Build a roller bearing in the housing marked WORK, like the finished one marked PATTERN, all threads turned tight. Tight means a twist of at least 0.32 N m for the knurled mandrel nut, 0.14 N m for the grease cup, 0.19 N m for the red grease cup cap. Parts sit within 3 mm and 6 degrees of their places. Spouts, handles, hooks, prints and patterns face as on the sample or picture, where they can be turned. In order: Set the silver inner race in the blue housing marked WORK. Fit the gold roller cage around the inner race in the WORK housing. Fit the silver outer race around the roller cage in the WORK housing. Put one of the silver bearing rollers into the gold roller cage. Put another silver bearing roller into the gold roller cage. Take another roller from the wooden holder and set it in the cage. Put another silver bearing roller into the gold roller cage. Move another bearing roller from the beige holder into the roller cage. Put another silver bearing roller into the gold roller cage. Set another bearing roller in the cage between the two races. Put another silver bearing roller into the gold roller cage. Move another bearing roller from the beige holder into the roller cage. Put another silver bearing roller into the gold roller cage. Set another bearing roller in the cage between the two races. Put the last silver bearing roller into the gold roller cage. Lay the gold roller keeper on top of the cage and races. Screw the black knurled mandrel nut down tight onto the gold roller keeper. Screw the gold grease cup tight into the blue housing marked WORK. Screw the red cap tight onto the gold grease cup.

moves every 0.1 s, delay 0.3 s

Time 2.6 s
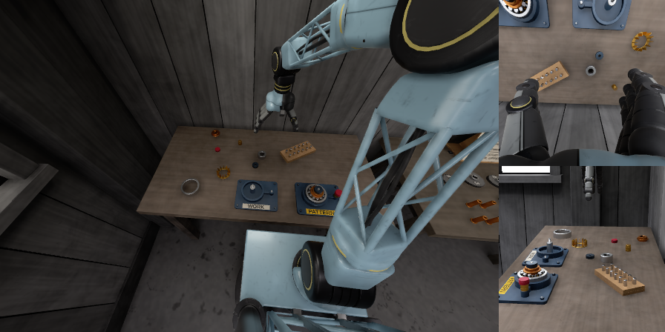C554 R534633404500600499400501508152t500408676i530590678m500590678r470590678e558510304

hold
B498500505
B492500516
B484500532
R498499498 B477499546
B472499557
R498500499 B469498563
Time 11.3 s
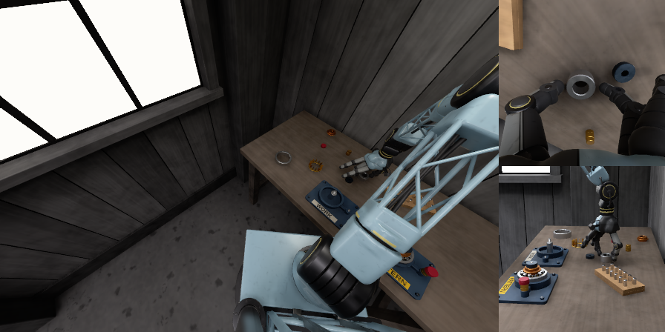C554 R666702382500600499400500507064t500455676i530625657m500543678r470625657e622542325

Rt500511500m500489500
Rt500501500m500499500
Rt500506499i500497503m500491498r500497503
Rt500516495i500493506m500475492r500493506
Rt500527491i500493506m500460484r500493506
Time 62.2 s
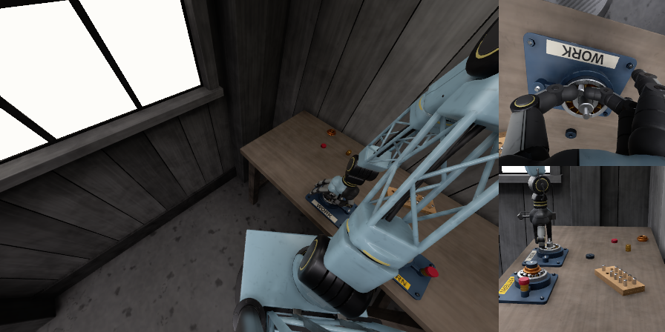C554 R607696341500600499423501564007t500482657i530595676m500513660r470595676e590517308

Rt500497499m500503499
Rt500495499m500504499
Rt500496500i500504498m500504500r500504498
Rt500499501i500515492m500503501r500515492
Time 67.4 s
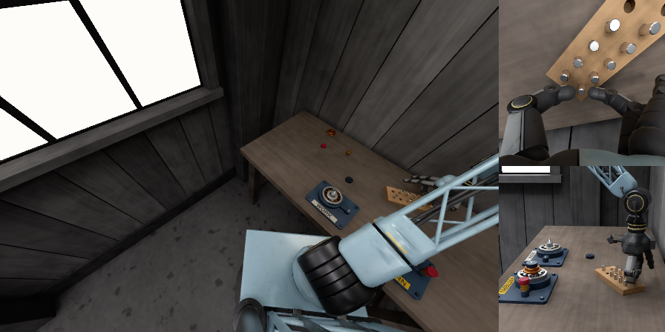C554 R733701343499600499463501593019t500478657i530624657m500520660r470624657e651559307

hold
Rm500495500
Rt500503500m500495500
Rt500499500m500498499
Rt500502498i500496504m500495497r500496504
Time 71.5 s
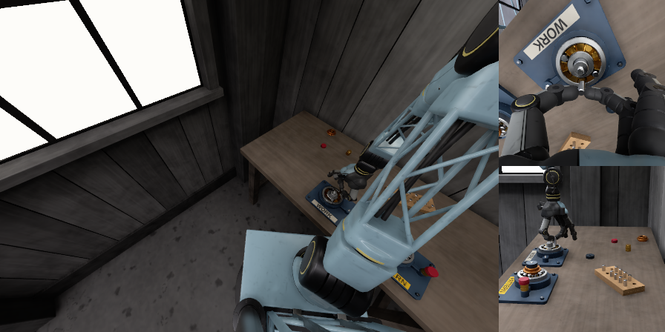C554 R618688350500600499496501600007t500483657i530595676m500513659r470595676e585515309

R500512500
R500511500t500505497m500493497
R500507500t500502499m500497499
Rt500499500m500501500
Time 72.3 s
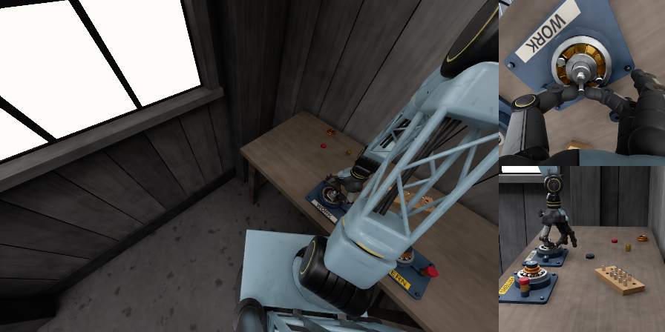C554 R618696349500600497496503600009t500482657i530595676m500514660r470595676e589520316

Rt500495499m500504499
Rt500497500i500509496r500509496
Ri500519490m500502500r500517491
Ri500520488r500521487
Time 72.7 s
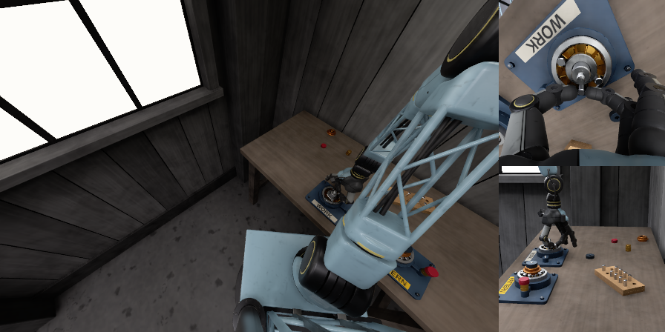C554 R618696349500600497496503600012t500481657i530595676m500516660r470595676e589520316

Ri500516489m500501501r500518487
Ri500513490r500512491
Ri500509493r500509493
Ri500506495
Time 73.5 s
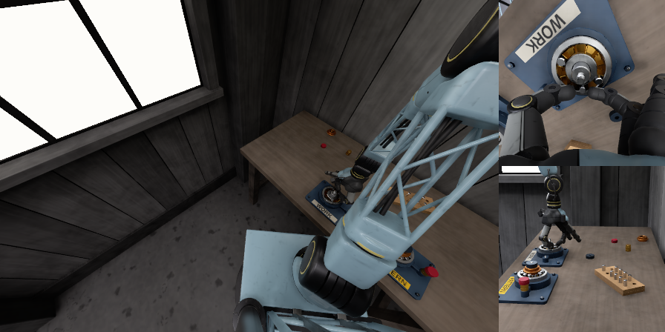C554 R618696349500600497496503600019t500477657i530623658m500520660r470624658e589520316

R531480495r500502498
R545489494500502500500r500502498
R552497493500504500500
R554501493500504500500
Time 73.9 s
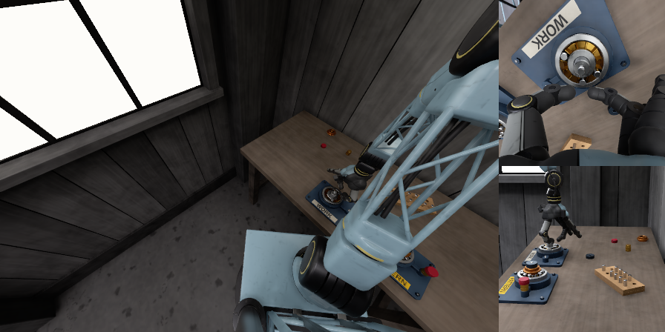C554 R621689349500600497497503600019t500478657i530624657m500520660r470623659e587517311

R555501493500503500500r500503497
R554501492500503499500
R554501492500504499500
R554501492500504499500
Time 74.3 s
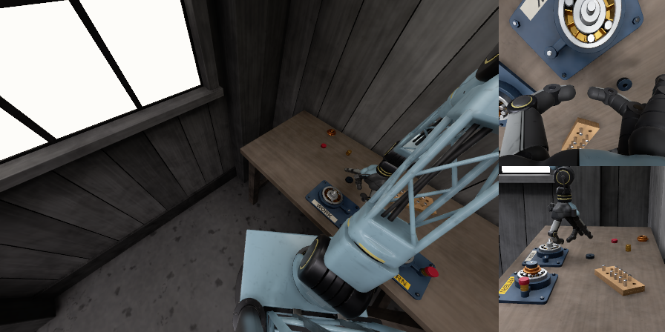C554 R642687346499600498501502600019t500478657i530625657m500520660r470623659e596518308

R554501493500504499500e525514503
R554501493501504499500e525515503
R553501493501503500500e527516501
R554500492500503499500e528517499
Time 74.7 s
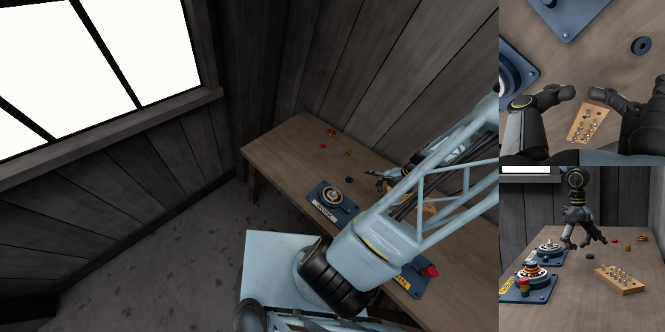C554 R665687343499600498506502600019t500478657i530625657m500520660r470623659e609524308

R554501493500504499500e528518499
R553501493500504499500e528519499
R554501492501503499500e528520499
R554501492501503499500e528522498
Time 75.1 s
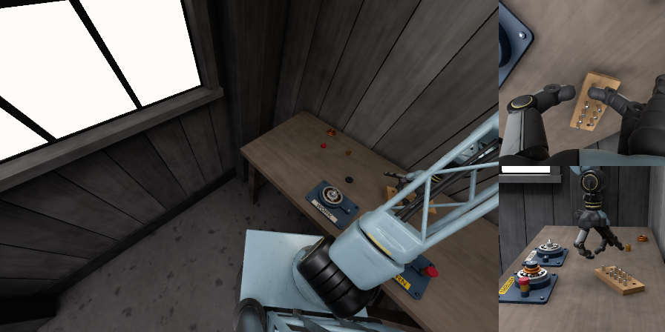C554 R689688340499600498511502599019t500478657i530625657m500520660r470623659e620531309

R553502493500503499500
R548505493500503499500
R541510494
R526514496501501499500
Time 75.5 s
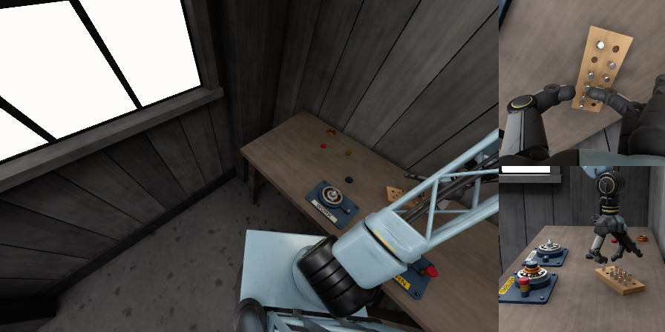C554 R712689337499600499517502599019t500478657i530625657m500520660r470623659e633540308

R512516499
R503510500
R500504500
hold
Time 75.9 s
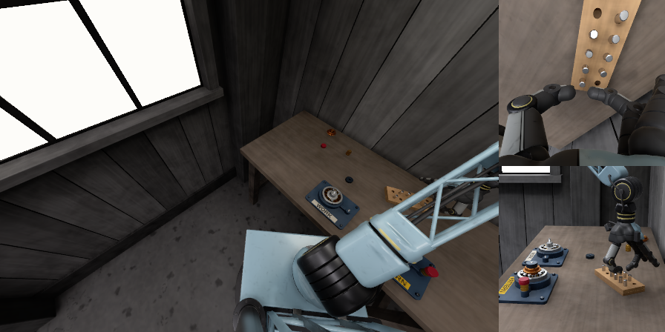C554 R729693334499600499520502598019t500478657i530625657m500520660r470623659e643550308

hold
hold
hold
R500506501
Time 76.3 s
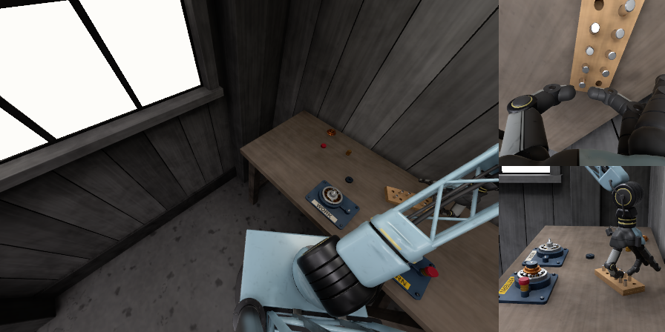C554 R730695334500600499520501598019t500478657i530625657m500520660r470623659e645552308

R500512501
R500514501
R499510500
R499506500
R500503500
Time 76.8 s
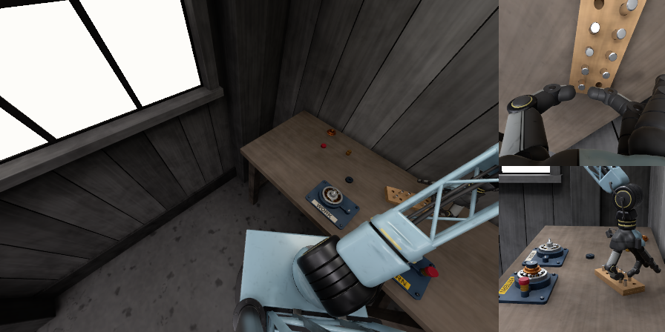C554 R730698335500600499520501598019t500478657i530625657m500520660r470623659e646553308

hold
Rt500502500m500499500r500502498
Rt500505500m500495500
hold
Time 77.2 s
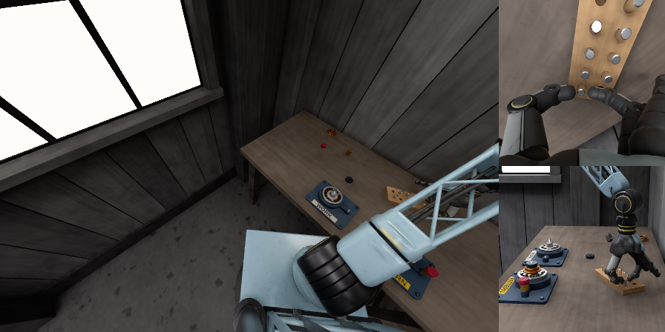C554 R730701335500600499520501598019t500478657i530625657m500520660r470623659e647555309

Rt500504500m500495500
Rt500503500m500495500
Rt500499500m500498499
Rt500502498i500496504m500495497r500501499
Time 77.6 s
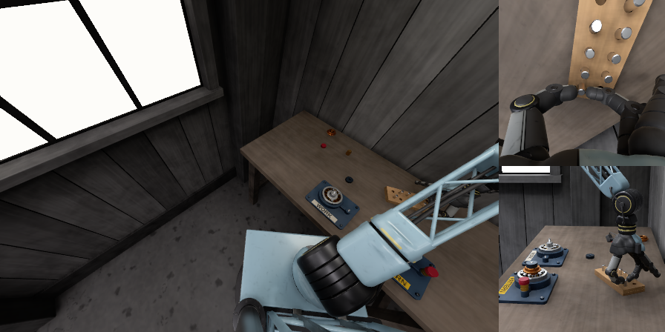C554 R730701335500600499520501598011t500481657i530625657m500516660r470622660e647555309

Rt500505496i500493506m500491494r500496503
R500499500i500493506m500490494r500493506
R500491500t500507497i500492506m500490495r500492506
R499482500i500492506r500494504
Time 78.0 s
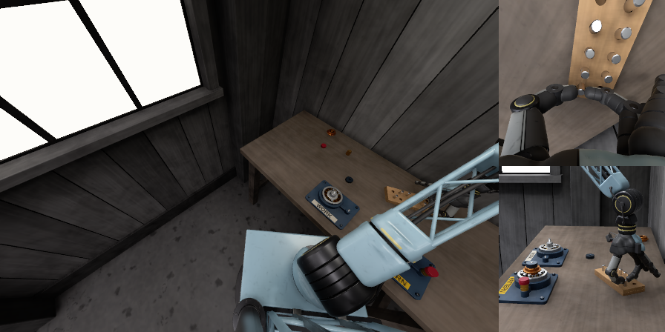C554 R730701335500600499520501598009t500482657i530623658m500514659r470621661e647555309

R495475500i500492506
R488472501i500492505r500494504
R473475503i500492505m500490495r500493504
R458481505i500492505
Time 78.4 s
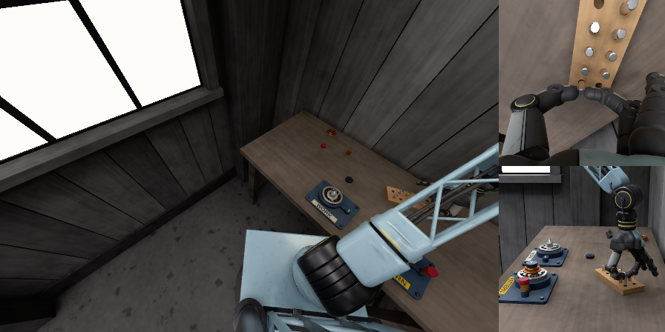C554 R730696335500600499520501598007t500483657i530613666m500513659r470610668e646553308

R449487506i500492505
R446492505r500496502
R444495505i500497501r500496502
R444495506
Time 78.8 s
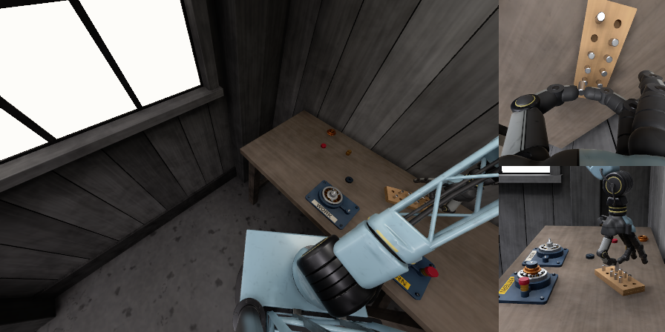C554 R717687336500600499520501598007t500483657i530604672m500513659r470603673e636542307

R444494506499499501500i500499500r500496502
R445495505i500497501
R445495506i500496502r500497501
R445495506
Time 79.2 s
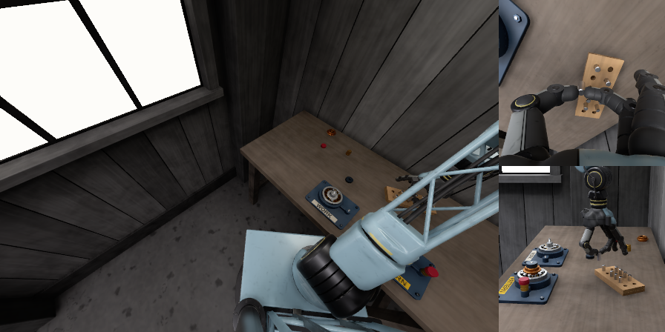C554 R693684338501600499520501598007t500483657i530599674m500513659r470599674e622531307

R445494506
R444494505i500498500r500498500
R444495505500499501500
R445495506
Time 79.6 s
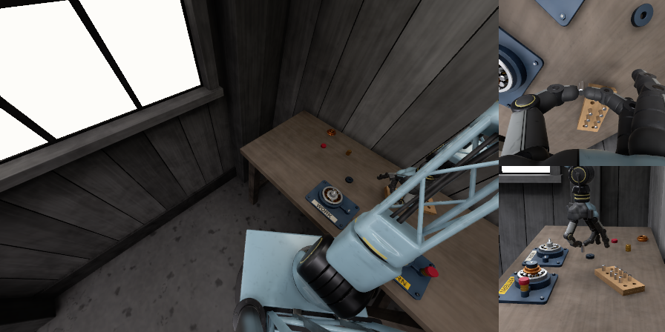C554 R669682341500600499519501598007t500483657i530596676m500513659r470596676e608522306

R445495506
R444495506
R444495506
R445495506
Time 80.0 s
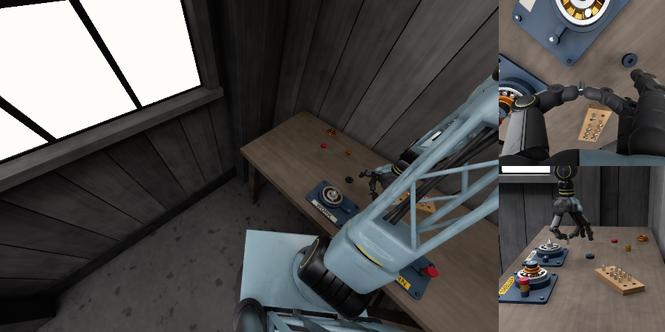C554 R645680343500600499518501598007t500483657i530594676m500513659r470594676e594516303

R445497505500499501500
R446501505
R453511505
R464521504
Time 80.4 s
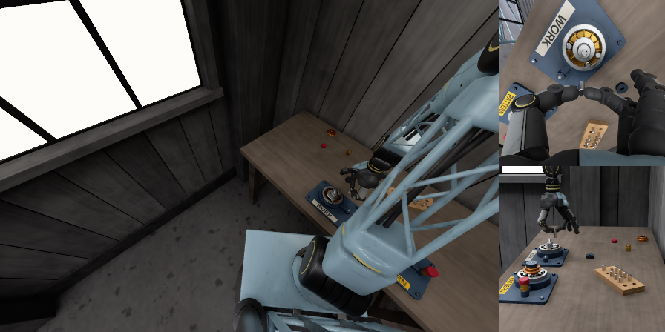C554 R621678346501600499518501598007t500483657i530594676m500513659r470594676e581511299

R480525502
R492522501
R498512500
hold
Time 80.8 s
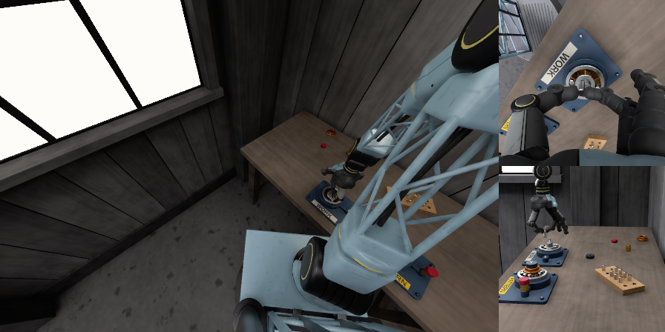C554 R603683347501600498517502598007t500483657i530594676m500513659r470594676e574510301

hold
hold
R501505500
R501509499
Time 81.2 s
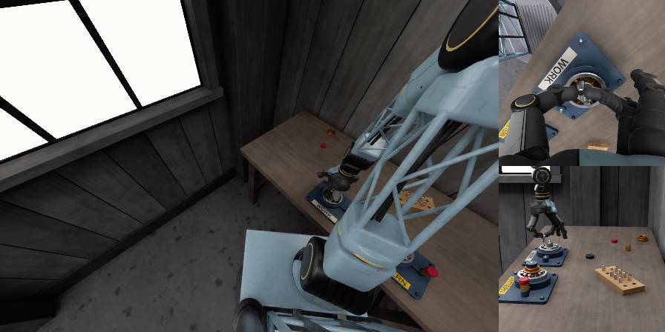C554 R602688347500600499517501598007t500483657i530594676m500513659r470594676e576513307

R501510500
R500508500
R500508500
R500509500
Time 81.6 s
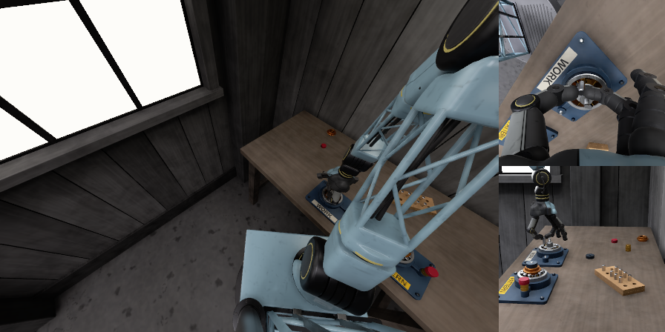C554 R602690347500600499517501598007t500483657i530594676m500513659r470594676e578514309

R500509500
R500508500t500505498m500492497
R500505500t500502499m500497499
R500502500t500499500m500500499
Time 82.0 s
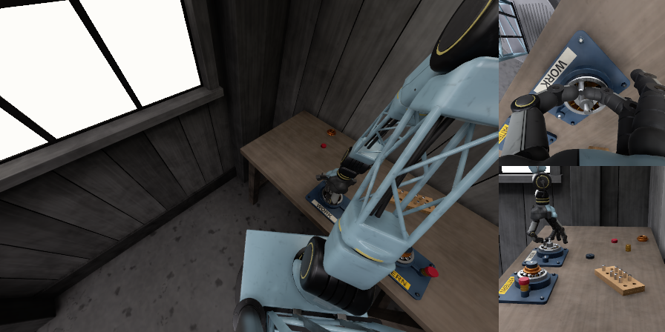C554 R602694347500600499517501598007t500483657i530594676m500513659r470594676e580516313

Rm500501500
Rt500499500
Rt500499500m500501500
Rt500497500i500504498m500504500r500504498
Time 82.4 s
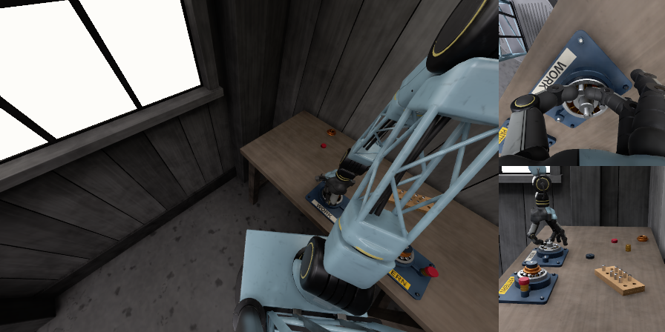C554 R602696347500600499517501598009t500482657i530594676m500514660r470594676e581517315

Rt500495499m500505499
Rt500497500i500512494m500504500r500512494
Ri500518490r500518490
Rt500500501i500516490r500516490
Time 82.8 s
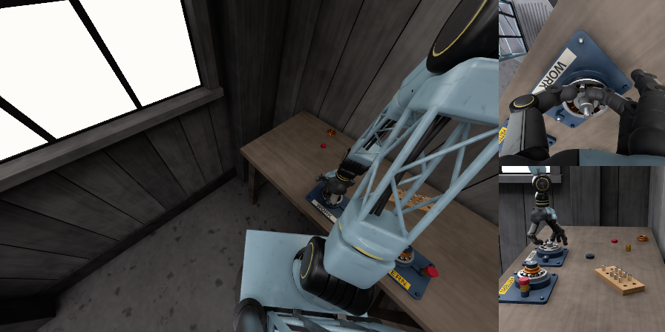C554 R602696347500600499517501598013t500480657i530595675m500517660r470595675e581517315

Ri500516489r500516489
Ri500512491r500512491
Ri500509493r500509493
hold
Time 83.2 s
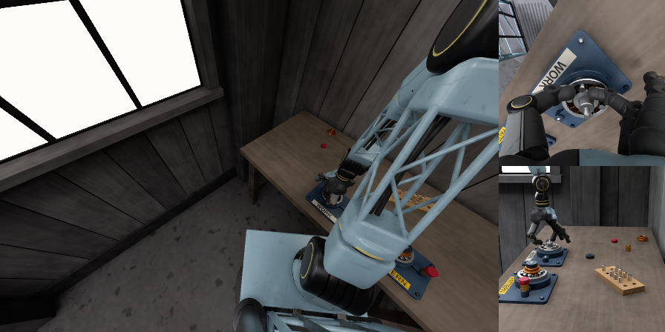C554 R602696347500600499517501598018t500478657i530613666m500520660r470613666e581517315

R500498500i500503498r500503498
R500490500
R502480500
R512471500500501500500
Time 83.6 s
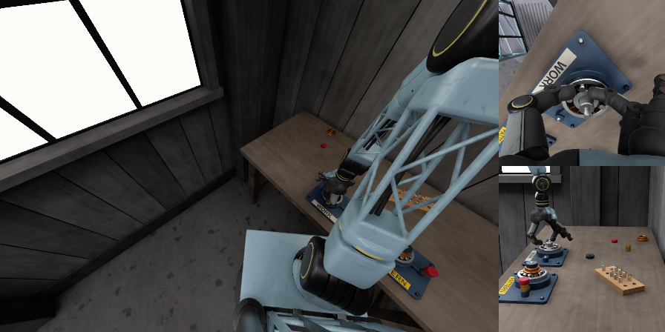C554 R602696347500600499517501598018t500478658i530623658m500520660r470623658e581517315

R525469502500502500500
R541477503500503500500
R551489503499504500500
R556499504499505500500
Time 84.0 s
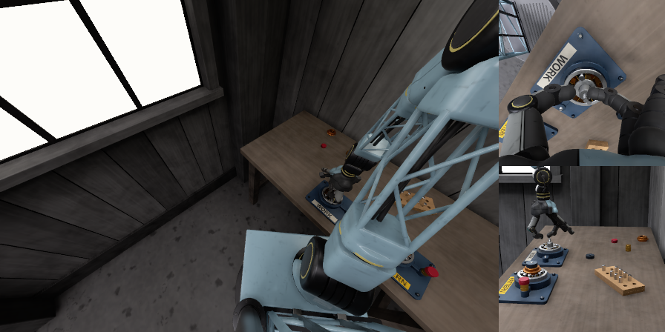C554 R605686347500600499518501598018t500478658i530625657m500520660r470625657e578513308

R557503504500505500500e525511514
R557504503500505500500
R556505504500505499500
R556505504500505499500
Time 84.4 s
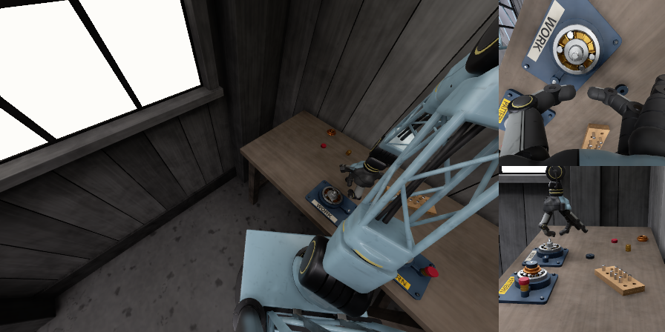C554 R627682349499600498524502597018t500478658i530625657m500520660r470625657e584513305

R556504503500505499500
R556504503500505499500
R556505504501504499500
R556505504501504499500
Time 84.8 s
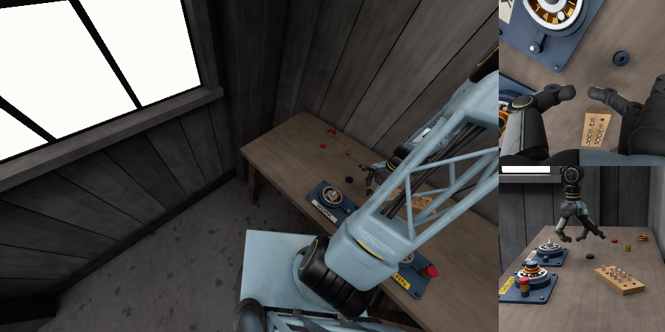C554 R651685351499600498531502595018t500478658i530625657m500520660r470625657e596520311

R556504504500505499500
R555504504500505499500
R555505504501505499500
R551508502501504499500
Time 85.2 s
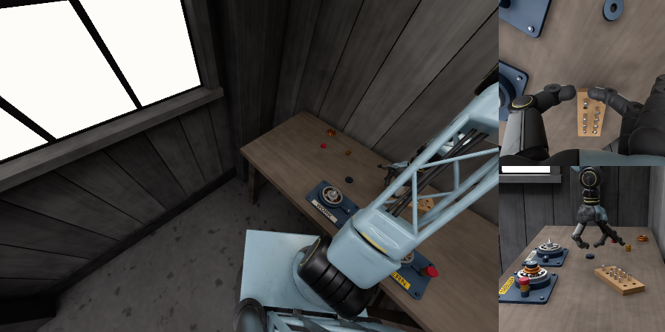C554 R676687352499600498538502593018t500478658i530625657m500520660r470625657e610528315

R543512502500503499500
R527517502
R513518501
R504511500501500499500
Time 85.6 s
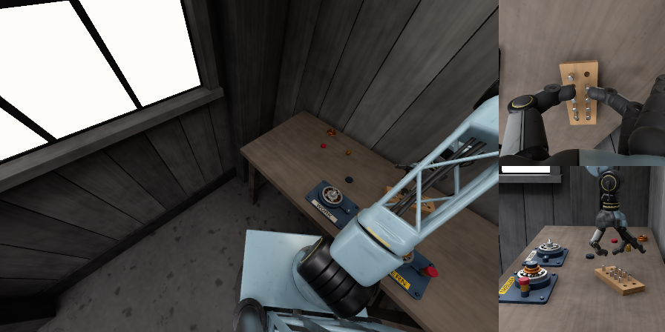C554 R698690354499600499544502590018t500478658i530625657m500520660r470625657e623538318

hold
hold
hold
hold
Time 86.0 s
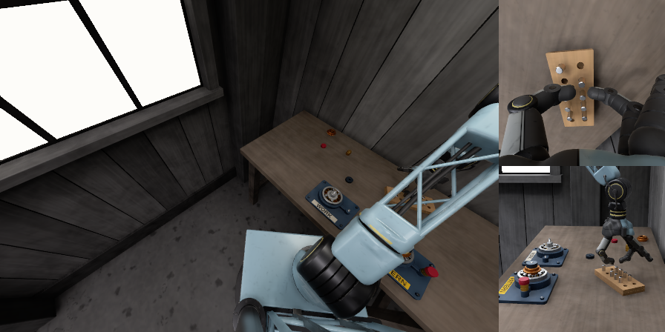C554 R704696354499600499545502589018t500478658i530625657m500520660r470625657e629544320

R499506501
R499512501
R500514501
R500511500
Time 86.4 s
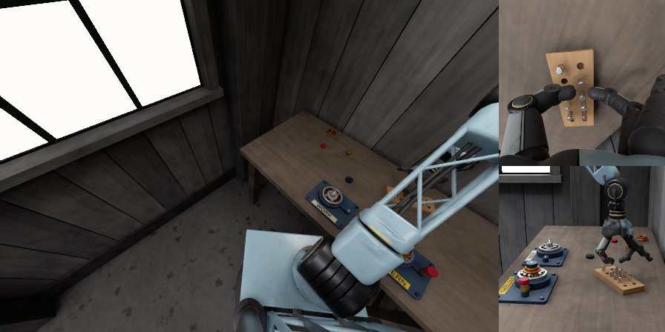C554 R704696354500600499545501589018t500478658i530625657m500520660r470625657e629544320

R499507499
hold
R500500500
Rt500502500m500499500
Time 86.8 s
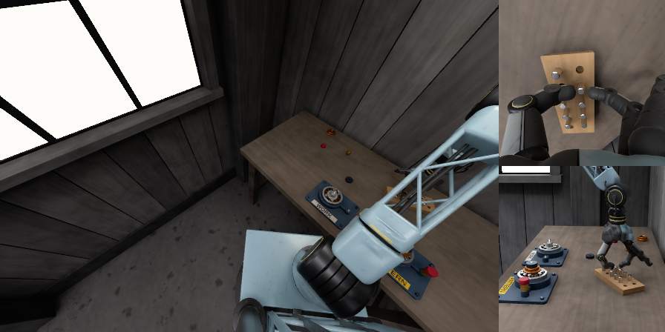C554 R704701354499600499545501589018t500478658i530625657m500520660r470625657e631547321

Rt500505500m500496500
hold
Rt500504500m500496500
Rt500504500m500496500
Rt500499500m500499500
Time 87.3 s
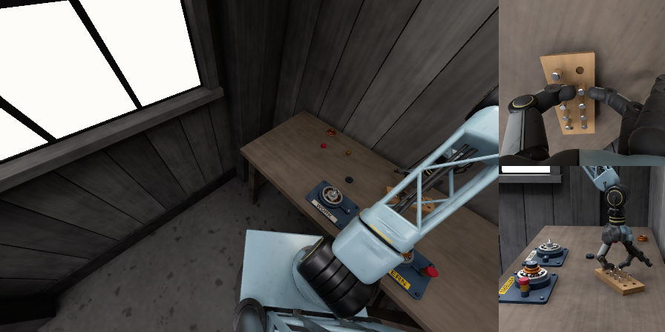C554 R704701354500600499545501589016t500479658i530625657m500519660r470625657e631547321

Rt500501498i500498502m500496497r500497502
Rt500504497i500494505m500492495r500493506
R500499500t500506496i500492507m500490494r500493506
R500492500i500492506m500491496r500492506
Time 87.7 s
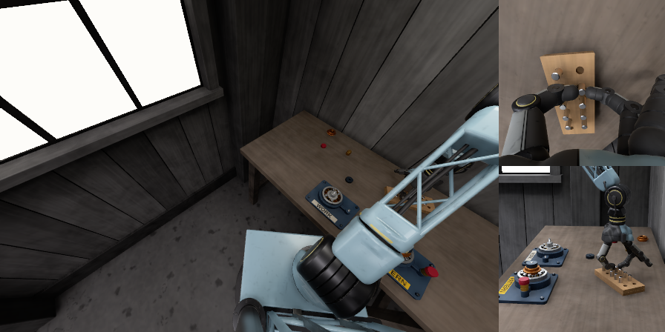C554 R704701354500600499545501589010t500483658i530625657m500516660r470625657e631547321

R499483500t500506497i500492506m500491496r500492506
R496477499i500492506r500492506
R489477498500501500500i500492505m500491496r500492505
R476480497500503500500t500507497i500492505r500492505
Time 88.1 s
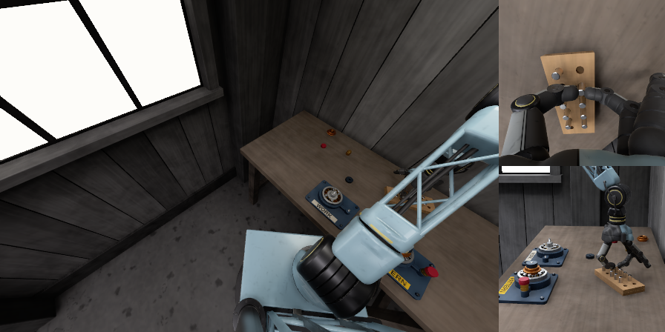C554 R704700354500600499545501589007t500483657i530618663m500514658r470617663e631546321

R462485495500505500500i500493504m500490496r500492505
R453490493500507500500i500492504r500492505
R449493493499508501500i500493504r500493504
R448495493499508501500i500494503
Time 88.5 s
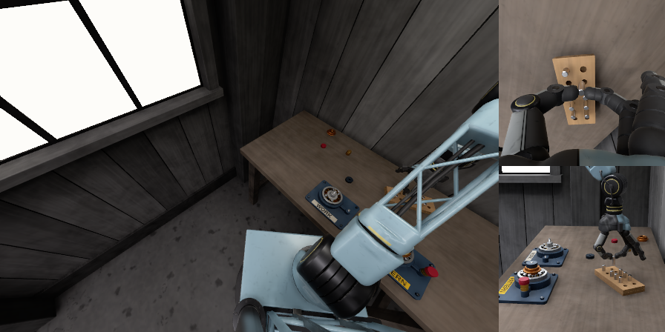C554 R698691354500600499546501589007t500483657i530607670m500514659r470607670e624539318

R448496493500507500500i500495502
R448495492500508500500
R448495493500508501500i500497501r500498501
R448495494499508501500
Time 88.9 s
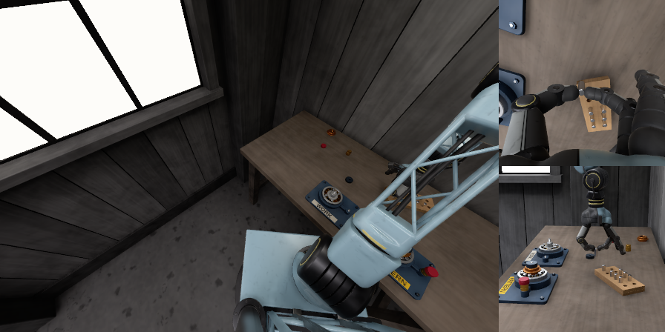C554 R677687351500600499556501583007t500483657i530600674m500514659r470599675e611529316

R449496493499508501500
R449495493500508501500
R448495493500508501500
R448495493500507501500
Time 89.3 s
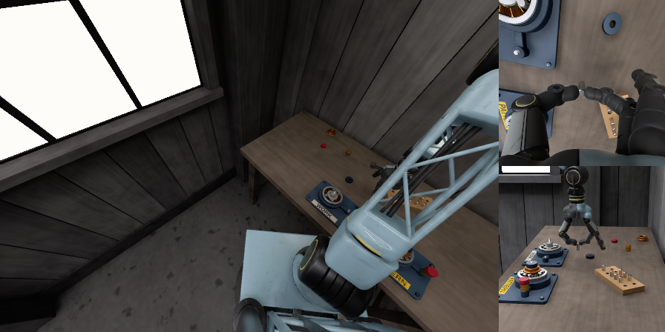C554 R655685348500600499565500576007t500483657i530595676m500514659r470598675e597521313

R449497493499507501500
R454501493499506501500
R461506495500505501500
R475512497
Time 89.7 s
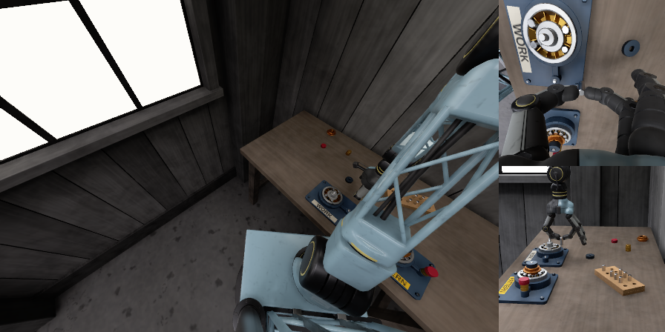C554 R633683344500600500574500567007t500483657i530595676m500514659r470597676e584515308

R489515498
R497510499
R500503500
R500499500500500500500
